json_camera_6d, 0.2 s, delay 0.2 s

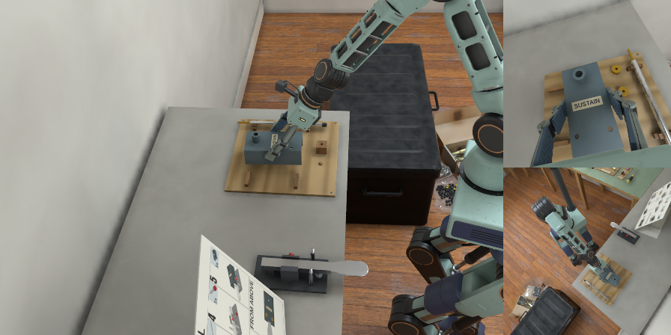R 59 -68 1572, -49 58 65, 10 -71 70, 79. Base. Camera 1957, -9 -70 -71
{"arm": {"position": [0.059, -0.068, 1.572], "rotation": [-0.866, -0.411, -0.286, 0.104, -0.706, 0.700], "gripper": 0.079}, "base": [0.000, 0.000, 0.000]}

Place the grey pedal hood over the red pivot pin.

{"arm": {"position": [0.070, -0.064, 1.513], "rotation": [-0.811, -0.470, -0.349, 0.053, -0.653, 0.756], "gripper": 0.070}, "base": [0.000, 0.000, 0.000]}
